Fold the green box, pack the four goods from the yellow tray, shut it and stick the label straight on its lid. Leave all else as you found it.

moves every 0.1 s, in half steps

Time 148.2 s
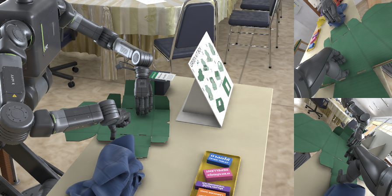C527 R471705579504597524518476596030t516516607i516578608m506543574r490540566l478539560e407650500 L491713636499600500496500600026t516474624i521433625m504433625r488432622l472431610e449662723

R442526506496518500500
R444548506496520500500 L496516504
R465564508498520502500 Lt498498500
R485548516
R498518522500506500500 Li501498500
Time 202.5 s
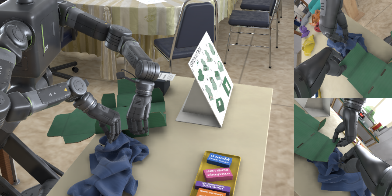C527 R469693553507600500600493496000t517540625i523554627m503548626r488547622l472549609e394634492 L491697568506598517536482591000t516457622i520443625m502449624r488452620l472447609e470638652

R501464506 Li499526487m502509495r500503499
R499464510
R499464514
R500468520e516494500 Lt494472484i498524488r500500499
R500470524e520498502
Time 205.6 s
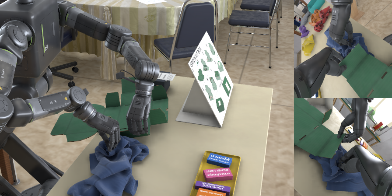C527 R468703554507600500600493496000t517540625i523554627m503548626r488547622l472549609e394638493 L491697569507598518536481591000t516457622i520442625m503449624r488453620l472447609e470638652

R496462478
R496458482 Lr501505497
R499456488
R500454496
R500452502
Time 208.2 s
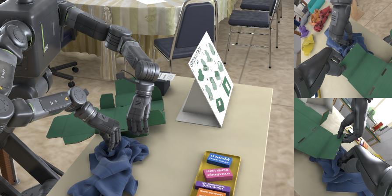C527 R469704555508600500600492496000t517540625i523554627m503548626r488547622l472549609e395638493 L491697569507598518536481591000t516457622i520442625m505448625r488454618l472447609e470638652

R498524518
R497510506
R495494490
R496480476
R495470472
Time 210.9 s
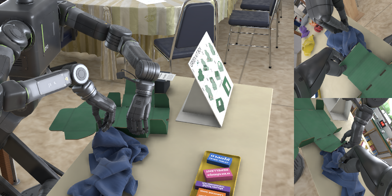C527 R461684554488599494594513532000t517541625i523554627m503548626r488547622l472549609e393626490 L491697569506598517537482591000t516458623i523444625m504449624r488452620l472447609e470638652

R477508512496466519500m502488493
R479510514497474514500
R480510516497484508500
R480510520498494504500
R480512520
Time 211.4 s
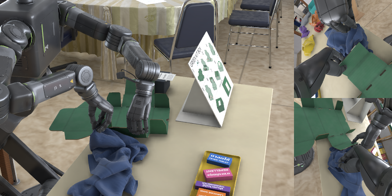C527 R456686557479597488584524549000t517541625i523554627m503548625r488547622l472549609e396628491 L491697569506598517537482591000t516458623i524444625m504449624r488452620l472447609e470638652

R482512520
R484510520
R484508516
R483506510
R484502504
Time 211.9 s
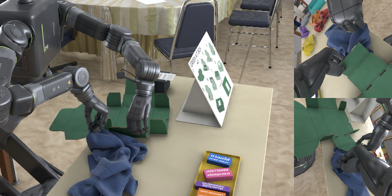C527 R451690561479597488584524549000t517541625i523554627m503548625r488547622l472549609e396630491 L491697569506598517537482591000t516458623i524444625m504449624r488452620l472447609e470638652

R486500501
R490498501
hold
R498498502
hold
hold
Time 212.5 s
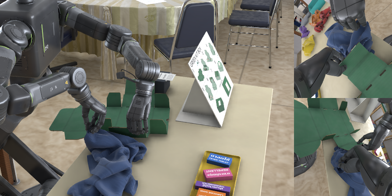C527 R450690561479597488584524549000t517541625i523554627m503548625r488547622l472549609e395629491 L491697569506598517537482591000t516458623i524444625m504449624r488452620l472447609e470638652

R502496478502500496500
R505494453503502494500 Li496521489r501508495
R508490441503504492500
R510486445505504489500
R515484446505504489500
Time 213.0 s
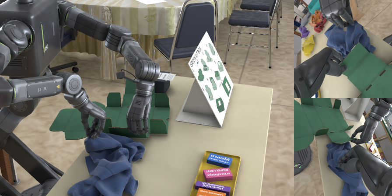C527 R452688549485599492587517547000t517541625i523554627m503548625r488547622l472549609e384619489 L491697569506598517537482591000t516458623i521444624m504449624r488452619l472447609e470638652

R517482448505504489500 Li498522489
R519478450505504489500
R521474452505504489500
R524468455505504489500
R524466459505504489500e476484504
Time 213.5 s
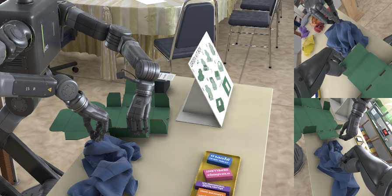C527 R457683537494600497589507545000t517541625i523554627m503548625r488547622l472549609e376609490 L491697569506598517537482591000t516458623i522444625m504449624r488452619l472447609e470638652

R526464463505504489500
R529462467505504489500
R529462469503504492500
R531458471503504492500
R532456477505502491500
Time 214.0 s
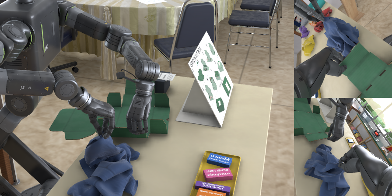C527 R466672527503600501591497542000t517541625i523554627m503548625r488547622l472549609e372607490 L491697569506598517537482591000t516458623i522444625m504449624r488452619l472447609e470638652

R530458481503502492500
R517474490501502494500
R506488497
hold
hold
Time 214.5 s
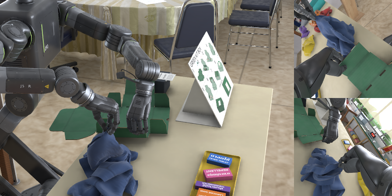C527 R470668525507600503591493541000t517541625i523554627m503548625r488547622l472549609e372607490 L491697569506598517537482591000t516458623i522444625m504449624r488452619l472447609e470638652

hold
hold
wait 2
R498520498 L498498500t496483493i498513495m501505498r501505497
R495542494 L500498498500500500500t500498500i500501500m500501500r500501500
R495552494 L500500496t500501500i500499500m500499500r500499500l500499500
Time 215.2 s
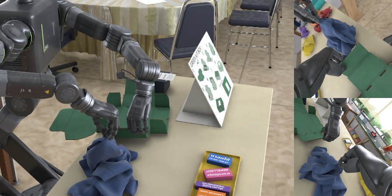C527 R469672524506600503591493541000t517541625i523554627m503548625r488547622l472549609e373608490 L491697568506598517537482591000t516459623i522444625m504448625r487452620l472447609e470638652

R496552498 L498498496t500499499i501500499m500500499r500500499l500499500
R498552502500500500500 L498498496t499499499i500500499m500500499r500500499l500499500
R499552506 L500498498
R501552510 L500500498t499505500i500496500m500494500r500495500l500494500
R499550514 L498500496t498505500i500496500m500492500r500492501
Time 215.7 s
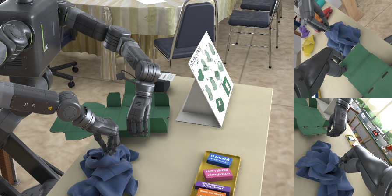C527 R469688524506600503591493541000t517541625i523554627m503548625r488547622l472549609e376611490 L491697567506598517537482591005t517462623i522440625m504444624r487448619l472443609e469638650

R500550516 L498498496t498512501i499489500m500487500r500485501l500489500
R502546516t504541476 L498498496t499511501i499490500m500489500
R501528512t502529485i496481492m502497497r499506501l499505501 Lm500493501r500490501l500492500
R499508508t499503497i498501498m501511500r500513501l498513501 Ll500494500
R498498504t497483500i498514499m500520500r500522500l500519500
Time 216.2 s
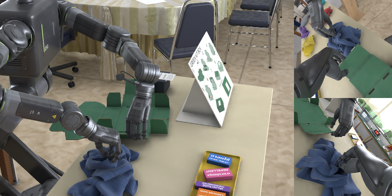C527 R469696527506600503591493541000t517542623i525555626m504555625r487556623l471558610e380615489 L491697566506598517537482591029t515474624i521429625m504431625r487432621l472430609e468638649

Rt497479500i494514498m500517500l501519499 Li500500501
Rt499479501i496518499m500517500
Rt500492500i498508500m500507500r500505499
Rt500499500m500502500
Ri501499500 L498494502
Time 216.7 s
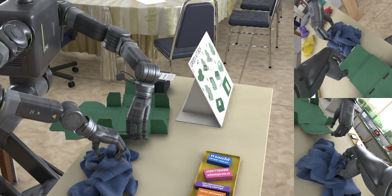C527 R469696527506600503591493541035t515522624i521572625m504572625r487571621l472574609e380615489 L490697566506598517537482591029t515474624i521428626m504431626r487432621l472429609e468638649

L498482498
Ri500499500 L497468494e503480494
L497462490e503474488
L497462490
L497460490i500502500
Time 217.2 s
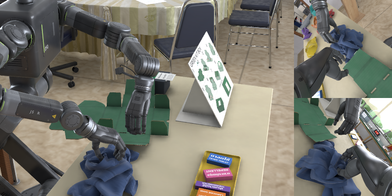C527 R469696527506600503591493541034t515523624i521571625m504571625r487572621l472574609e380615489 L490689563506598517537482591029t515475624i521429626m504431626r487432621l472429609e469633648

R498494502 L500462498i500503500
R497472506 L510466535496494500500e525478546
R495446511 L520474576494490501500i500502499e540480594
R494432517 L527482604492488501500e540492615
R492430517 L527488606492488503500e525504612
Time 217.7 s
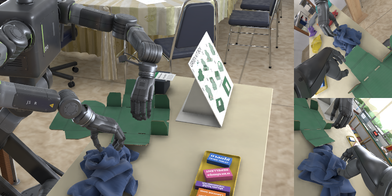C527 R469687528506600503591493541034t515523624i521571625m504571625r487572621l472574609e377612490 L494683575506599514532485594027t515474624i521432625m504431626r487432621l472429609e476629664

R491434513 L528496602492488503500e514508603
R493438509 L530500599494488503500t500501500i500498500
R495460507 L532504599494488503500t500496499i500501500m500502499
L532506599494490503500t500500501i500500501m500501500
L532508599492490503500t500496500i500501500m500501500
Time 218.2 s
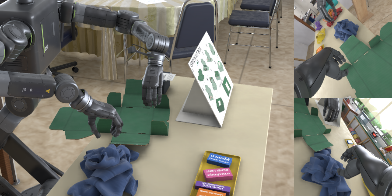C527 R467676530506600503591493541034t515523624i521571625m504571625r487572621l472574609e373608490 L503683604502600507521493598026t515473624i521432625m504433625r487432621l472429609e477632691

R500498502 L532514597492488501500t500501500l501501500e482510584
L529534592494488501500t500501500
L524554578494488503500
L518576558494488503500
L512582541494490501500
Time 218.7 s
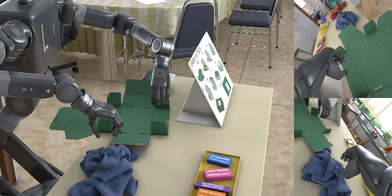C527 R467676530506600503591493541034t515523624i521571625m504571625r487572621l472574609e373608490 L510697623500600501510499599026t515474624i521433625m504433625r487432621l473430609e471639708

L506556521496494500500
hold
L500498502
hold
R505498508502496500500 L498504502
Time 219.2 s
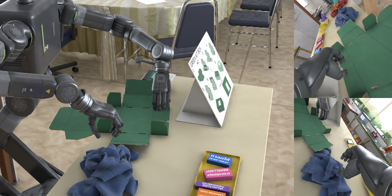C527 R467676530506600503591493541034t515523624i521571625m504571625r487572621l472574609e373608490 L510702625500600500508500600026t515474624i521433625m504433625r487432621l473430609e469643709

R535498529508482495500 L498530502
R566502552513466489500 L500556502
R579510564519456486500 L502554502e495520490
R579518564521452486500 L502536502
R568528555519452486500 L500522502
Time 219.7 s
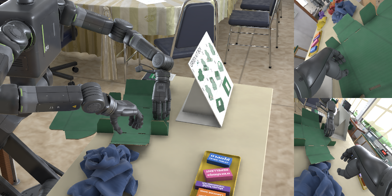C527 R483678542511598518574479564034t515523624i521571625m504571625r487572621l472574609e390622490 L511712625500600500508500600026t515474624i521433625m504433625r487432621l473430609e468647707

R557536550519452486500 L498520502
R547546546520452484500
R540556540520452484500
R531568533518452484500 L496514504
R523578526519452486500
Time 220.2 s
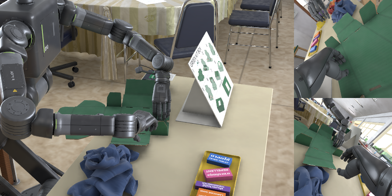C527 R496693555510590543532456584034t515523624i521571625m504571625r487572621l472574609e410644499 L511713625501600500508500600026t515475624i521433625m504433625r487432621l473430609e468648707

R512588521519452486500e575570569 Lt499499500m500499500
R506588518519456486500e576556575
R502554524511472491500 Li500500501
R501518532 Li500499500
R501492532 Lt500495499i500501500m500501500
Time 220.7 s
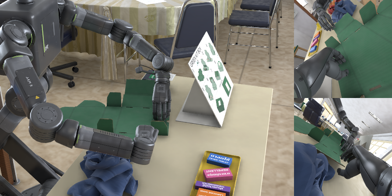C527 R497707561504583555507445583034t515523624i521571625m504571625r487572621l472574609e425657513 L511713625500600500508500600027t515475624i521433625m504432625r487432621l473430609e468648706

R501480530 Lt500490498i499503499m500503499
R503462528 Lt501489497i499505499
R503446528
R503440530 L496512502t501492499i500503500
R502442536 Lt499508502i501496501m500497501
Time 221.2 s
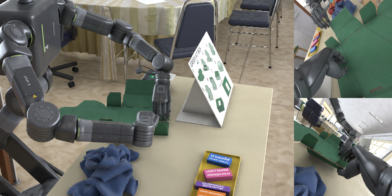C527 R498696569504584554507446584034t515522624i521571625m504571625r487572621l472574609e424654511 L511714624500600499508501600013t516464622i520437624m504435624r487432621l473430609e468648706

R502446542 Lt499510503i501494502m500496502
R501450548e510484495 Lt499510502i501493502
R502456556e514486501 Lt499510502
R504464560e515494507 Lt498511502i500493502m500497501
R504472562t500502500e517500512 Lt498510502i500493502m500497501
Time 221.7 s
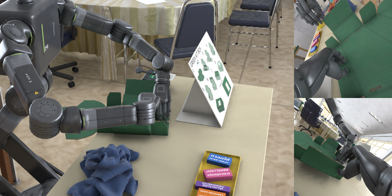C527 R499685583504584554507446584035t515521624i521571625m504571625r487572621l472574609e426651510 L511713624500600499508501600020t516470623i521435625m504433625r487432621l473430609e468648707

R502480564e520504514 Lt498510502i500492502
R503488566e522506518 Lt499511502m500497501
R504492560t500502500e520506518 Li500492502
R501494512e502500504 Lt499511502
R496496460e486492485 Li501492502
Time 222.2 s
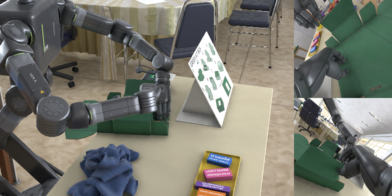C527 R499683593504584554507446584033t515523624i521571625m504571625r487572621l472574609e431652514 L511713625500600499508501600026t515474624i521433626m504431626r487432621l473430609e468648707

R495496430496500498500 Li501492501
R495498430488500501500 Lm500501500
R496498438478500502500 Lm500502499
R497496450470500503500 Lt499507501i500495500
R498474476464500502500t501500500
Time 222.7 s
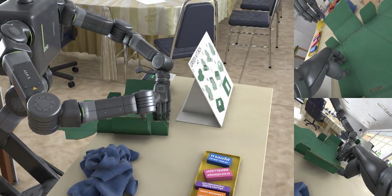C527 R498682576503592539508461592033t515523624i521571625m504571625r487572621l472574609e427645508 L511713624500600500508500600029t515475625i522429626m504432625r487432621l473430609e468648706

R500456502460500502500t500499500 Li499497500
R501464508472500501500 Li499499500
R501484506 Lt499506500i499500500
Li500501500
Lt499505501i500502500
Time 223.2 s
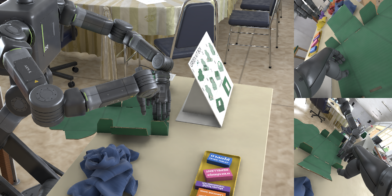C527 R498677576502597524508476597034t515522624i521571625m504571625r487572621l472574609e430638507 L511713624500600499508501600031t515476624i521429626m504432625r487432621l473430609e468648706

R492498505t500501500r500499500l500499500 Li500503500
R460502520497500488500t500505499i500498500m500499500e470494477 Li500503500
R427508536494502477500t500502500m500498500l500498500e442490460 Lt499503501i500504500
R408512544493502471500t500505499i500498500r500499500e429488457 Li500503500
R406514544493502469500t500500501m500498500r500498500l500498500 Lt499503500i500503499
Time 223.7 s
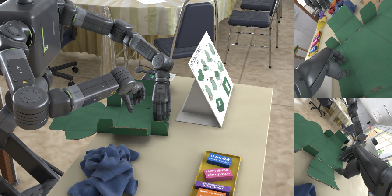C527 R484679582519596519505480598028t515527624i521569625m504569625r487570621l472572609e420637500 L511713624500600500508500600029t515476625i521431626m504432625r487432621l473430609e468648706

R414518541493502469500t500504500i500498500m500499500 L497514508500500500500i500504499
R421522538493502467500t500499500i500499500m500499500l500498500 Lt499502500
R431526535493500467500m500499500r500499500 Li501500500
R437530531491500467500t500499500i500499500m500498500r500498500 Li500499500
R446534526491502467500t500505500i500498500m500499500
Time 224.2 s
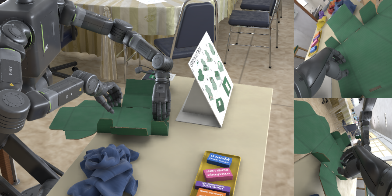C527 R466686591547587511502486599026t515527624i521567625m504567625r487568621l472570609e407637495 L511713625501600500508500600026t515475624i521434625m504432625r487432621l473430609e468648706

R454538523493502467500t500501500m500498500l500498500 Lt500502501
R466542520493502467500t500504499i500498500r500499500
R474542517493502469500t501509498i500495499m500496500r500498500l500498500 Li500499501
R487538509494500481500t500501500i500499500m501500500
R496536504497500492500t500506499i500497499m500498499r500497500l500498500
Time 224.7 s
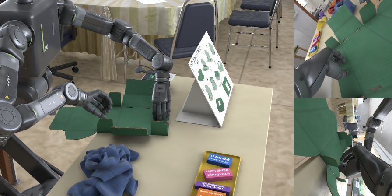C527 R459696595566574506500491600016t516533623i521563625m504565625r487565621l472568609e397648498 L511713625501600500508500600026t514474625i521433626m504432625r487432621l473430609e468648706

R502536502t499497501i500501500m500499500 Li500499500
R502536502t500505499i500497500m500497500r500498500l500497500
R502534502t500497501i500502501m500501501
R502532502t501508498i500497499m500498499 Lt501502500
R500520502t500496501i500500501m500499500 Li501499500
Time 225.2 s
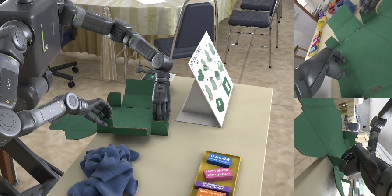C527 R459705595567574506501491600010t516537623i521561624m504562625r487563621l472564609e395653500 L511713625501600500508500600026t515474624i521433625m504432625r487432621l473430609e468648706

Rt500503499i500497499
R502500502t500508497i500495498m500497499
Rt499499501i500498500m500498500r500498500l500497500
Rt499498502m500496500r500496500l500495500 Li500499500
Ri500500502m500497501l500494500
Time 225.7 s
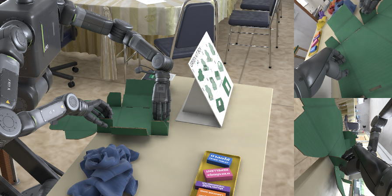C527 R459705595567574506501491600008t515536624i521559625m504559625r487560621l472561609e395654500 L511713625501600500508500600026t515474624i521433625m504432625r487432621l473430609e468648706

Rt500502501i500497501m500496501r500496500l500494500 Lt500501501
Rt500504500i500495500m500496500r500496500l500494500
Rt500504500i500494500m500495500r500496500l501495500 Li500499501
Rt500504500i500494500m500495500r500496500
Rt501507497i500496498m500499499r500493500l500497500
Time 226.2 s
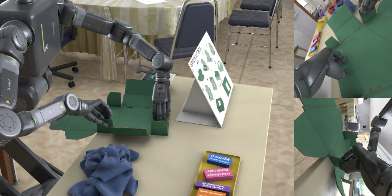C527 R459705595567574506501491600000t515539625i521554627m504553626r487554621l473553609e395654500 L511713625501600500508500600026t515474625i521433626m504432625r487432621l473430609e468648706

R502498502500500502500t503523490i499488494m500496497 Li499500500
R506496501499500512500t505536480i499482490m500492495
R509494505500500522500t506538477i499479489m501490494r501494497
R513492507503500528500t506537478r502492497l500499500
R515492509503500530500m501490495 Lt501501500i500499500
